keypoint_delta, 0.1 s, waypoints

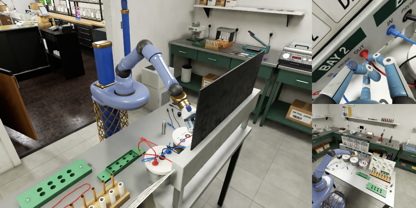R 224 576 697, 47 50 -73, -63 76 11, 26, tips 0 28 102, 9 13 145, -9 16 145. Base. Camera 794, 1 51 86, 100 -2 0

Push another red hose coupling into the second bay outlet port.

R505496496492508501510488497t500500499i492491495m513490494 B500500500
